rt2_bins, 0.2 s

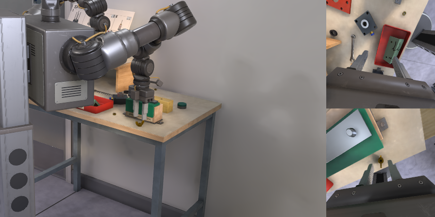R 413 -48 47, 0 0 -100, 14 -99 0, 41. L 398 283 175, 0 0 -100, -92 -39 0, 70. Base. Camera -547 -1455 649, 58 75 -32, 80 -59 7

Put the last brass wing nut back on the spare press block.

0 128 128 125 128 128 128 160 128 128 128 128 128 128 93 128 128 128
